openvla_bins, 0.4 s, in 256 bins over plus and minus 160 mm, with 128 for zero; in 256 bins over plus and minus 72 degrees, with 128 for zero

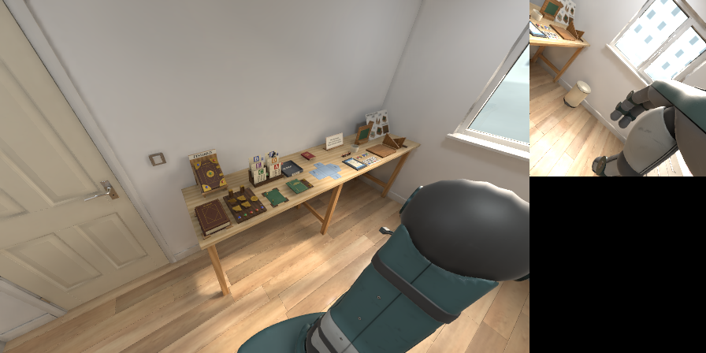R 536 231 639, 28 63 73, 77 -60 23, 52, tips 15 13 124, 23 80 125, 6 80 125. Base. Head -13 37. Camera 916, 0 -80 -60

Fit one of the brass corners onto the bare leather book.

128 151 146 128 128 128 139 128 128 128 128 128 128 128 128 128 128 128 128 128 128
